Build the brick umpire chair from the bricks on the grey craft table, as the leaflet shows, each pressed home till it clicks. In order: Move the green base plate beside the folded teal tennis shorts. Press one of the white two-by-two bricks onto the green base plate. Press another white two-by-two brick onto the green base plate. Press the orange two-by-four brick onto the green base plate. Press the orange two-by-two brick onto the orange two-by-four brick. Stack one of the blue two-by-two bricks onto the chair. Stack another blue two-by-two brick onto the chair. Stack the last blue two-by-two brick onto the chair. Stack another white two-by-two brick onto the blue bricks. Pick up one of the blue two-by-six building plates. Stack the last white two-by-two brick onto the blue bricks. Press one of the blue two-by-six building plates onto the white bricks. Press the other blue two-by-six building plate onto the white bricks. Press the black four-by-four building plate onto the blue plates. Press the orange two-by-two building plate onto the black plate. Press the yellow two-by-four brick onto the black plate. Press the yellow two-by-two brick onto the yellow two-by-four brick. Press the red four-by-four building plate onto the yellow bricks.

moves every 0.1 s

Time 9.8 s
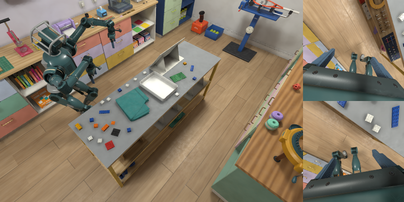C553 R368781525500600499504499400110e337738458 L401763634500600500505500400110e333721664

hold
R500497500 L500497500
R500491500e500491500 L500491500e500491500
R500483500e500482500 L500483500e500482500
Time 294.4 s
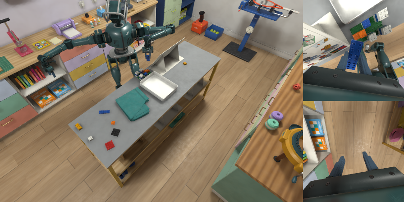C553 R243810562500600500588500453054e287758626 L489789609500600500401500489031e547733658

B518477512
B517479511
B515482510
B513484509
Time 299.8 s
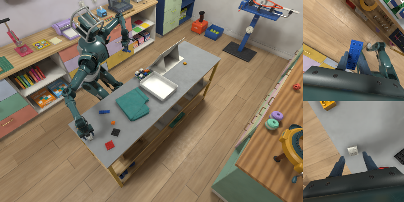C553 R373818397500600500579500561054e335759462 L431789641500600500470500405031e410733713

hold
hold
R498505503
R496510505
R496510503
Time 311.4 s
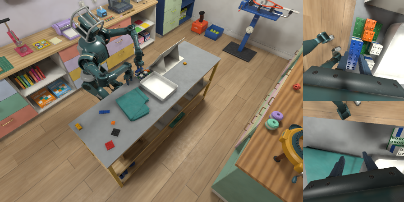C553 R446805536500600500541500591054e408732473 L467811589500600500574500432031e446737659

L500503500
hold
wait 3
L499501500
hold
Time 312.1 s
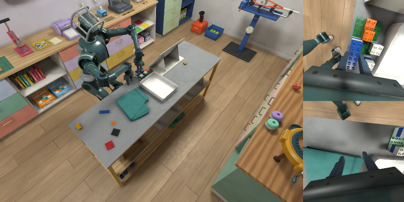C553 R446805535500600500541500591054e408732473 L467811589500600500573500432031e446738659

L500502500
L500504499
L500507500
L500511500
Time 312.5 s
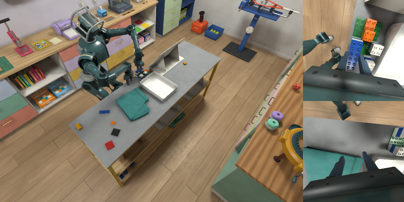C553 R445805536500600500541500591054e408732473 L467812589501600500574499432031e446738659

R500501500 L500514500
L499517500
L499514500
hold
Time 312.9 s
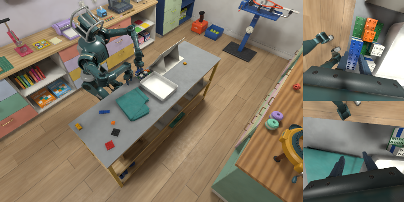C553 R445805536500600500541500591054e408732473 L467813589500600500573500432031e446739658

hold
R495492491500498500500 L500507500
R486485481500495500500 L500501500500500501511
R476489469500493500500 L499500500
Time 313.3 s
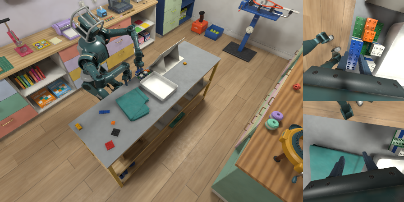C553 R441801530501600500536500593054e402732470 L467813589500600500573500432035e446739659

R468497459500492500500 L499498500
R462505454500491500500 L500491500
R461509452499491500500 L500482500
R461511451499491500500 L499468503
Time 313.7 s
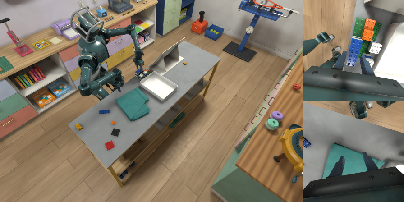C553 R425803509501600500523499597054e374741458 L467807589499600500573500432042e446737659

R461511451499490500500 L498455507e494473510
R460511451499490500500e423535508 L494450519
R460511450499491501500e428535517 L489453532
R461511451499491501500e435530524 L484469545
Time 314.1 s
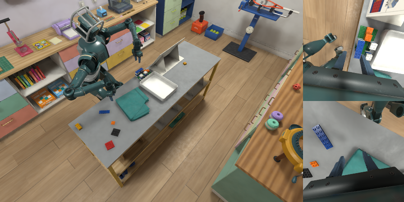C553 R408808487500600501509499600054e340756460 L463786599500600499574499432042e441725669

R461512451498490500500 L481485554500500500506
R463513454498491500500 L480497555
R468514459499492501500e465508523 L482504549
R477516469499494501500 L487510536
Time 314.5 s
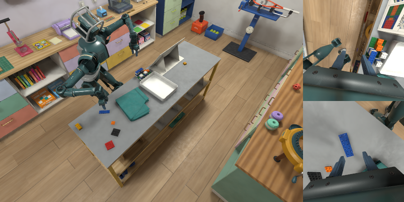C553 R393814469500600501496499600054e319763471 L454785621500600499574499432048e430725691

R484517478499496501500 L492513525
R492511489499498500500 L495510513
R498503497499499500500
hold
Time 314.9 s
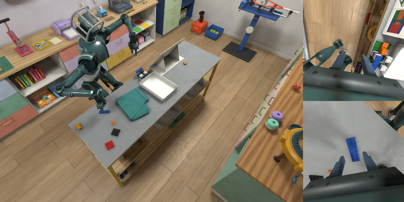C553 R390818465500600500493500600054e315763474 L452788626500600499574499432048e427728697

hold
hold
R499513500
R498525500e498503502
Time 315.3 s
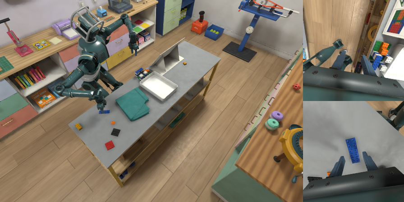C553 R390820465500600500493500600054e315763474 L452789626500600499574500432048e427728697

R498524500
R499517500
R500511500
R500506500
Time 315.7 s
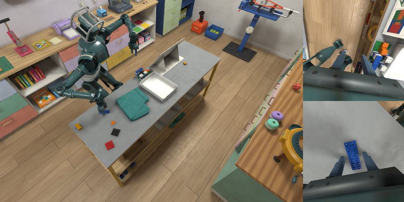C553 R389829465500600500493500600054e315763474 L452789626500600499574500432048e427728697

R500502500
hold
R500500500500500500468
hold
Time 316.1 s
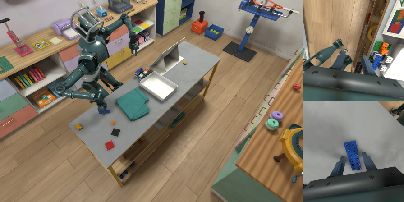C553 R389829465500600500493500600046e315763474 L452789626500600499574500432048e427728697

hold
hold
hold
hold
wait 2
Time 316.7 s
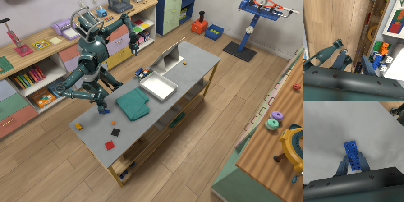C553 R389829465500600500493500600031e315763474 L452789626500600499574500432048e427728697

R500492500
R502483503500499500500e500500500
R511477514500496500500e507499494
R522474528500494500500e518498486
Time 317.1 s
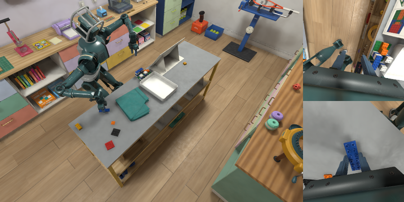C553 R391822467500600500490500599031e316763473 L452789626500600499574500432048e427728697

R531478538500492500500e531495478
R536486544501491500500e543489472
R537492546501491500500e553483471
R537493546501492500500
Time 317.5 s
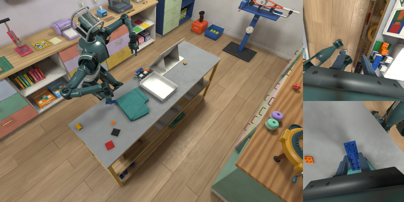C553 R406815486500600499477501597031e335758462 L452789626500600499574500432048e427728697

R537493547501492500500
R538494548501491500500
R537495547501491500500
R537495546501492500500
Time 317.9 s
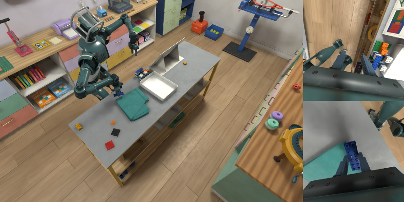C553 R422812507499600499464501593031e368744457 L453788626500600499574500432048e427728697

R538495546501492500500
R539494547501491500500
R538494547501491499500
R538494547501491499500
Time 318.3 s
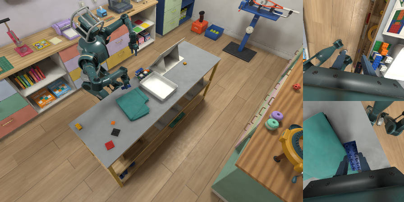C553 R438810528499600499452501588031e399735467 L453789626500600499574500432048e427728697

R538494546501491499500e551489537
R539494546501492499500e546491540
R539494546501492500500e542496543
R539494546501491500500e537498545
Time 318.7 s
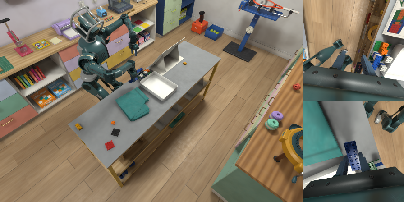C553 R453807546499600500443500582031e420731486 L452789626500600499574500432048e427728697

R540494546500491499500e533500547
R539495545500491499500
R536497542501492499500
R532500538501493499500
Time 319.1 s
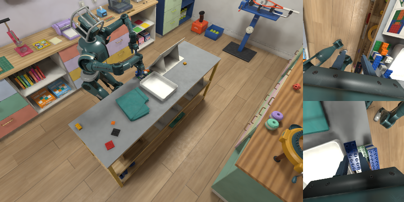C553 R471805569499600500431499572031e433733507 L452788626500600499574500432048e427728697

R525505527500495499500
R517509518500496499500
R510507509
hold
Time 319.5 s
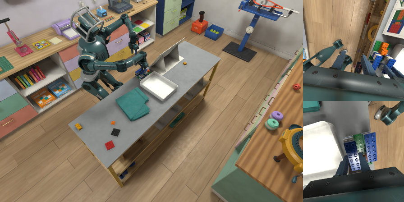C553 R478808578499600500427500568031e437736518 L453789626500600499574500432048e427728697

L500500500
hold
hold
R499503496500500499500
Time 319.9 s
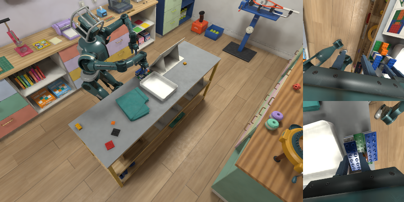C553 R478808578500600500427500568031e437736518 L453789626500600499574500432048e427728697

R498506492
R499507494500500499500
R500507498
R500505500
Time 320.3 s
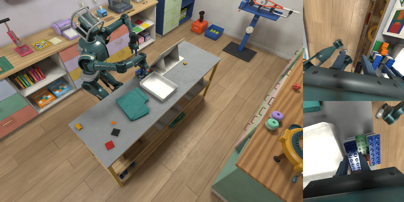C553 R478811576501600500427501568031e436737516 L453789626500600499574500432048e427728697

hold
hold
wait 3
R499501501
R499503501
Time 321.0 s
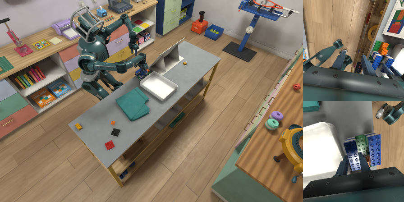C553 R478811576501600500427501568031e436738516 L453789626500600499574500432048e427728697

R500505500
R500507500
R500511500
R500514500
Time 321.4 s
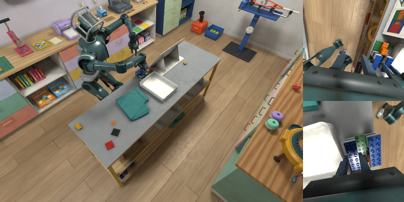C553 R478812576502600500427502568031e436738516 L452788626500600499574500432048e427728697

R500516499
R500515499
hold
hold
R500508499
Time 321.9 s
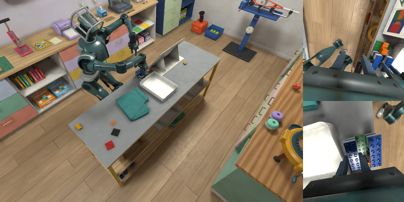C553 R478813576502600500427501568031e436739516 L452788626500600499574500432048e427728697

R500502499500500500511
R500500500
hold
hold
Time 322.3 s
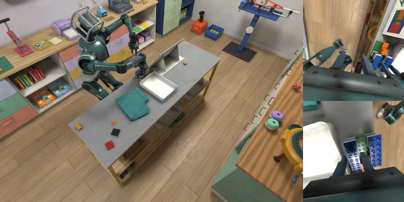C553 R478813576502600500427501568042e436738516 L453789626500600499574500432048e427728697

R500499500
R500493500500499501500
R499485497500499502500
R494479483500498501500
